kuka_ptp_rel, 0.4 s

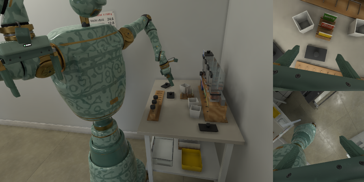R joints -36 99 85 132 -119 156 173, 250 -341 456, 0 0 -100, 0 -100 0, 110. L joints 38 110 -86 133 40 -43 101, 245 494 122, 34 17 -92, 45 -89 0, 100. Torso joints 388. Base. Camera 730 -490 610, -58 68 -45, 79 61 -10

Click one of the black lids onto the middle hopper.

R: PTP_REL {A1 0.09, A2 -0.12, A3 -0.01, A4 0.10, A5 -0.05, A6 0.11, A7 -0.09}
L: PTP_REL {A1 3.22, A2 -7.31, A3 -14.40, A4 -3.01, A5 -22.41, A6 -3.19, A7 18.92}
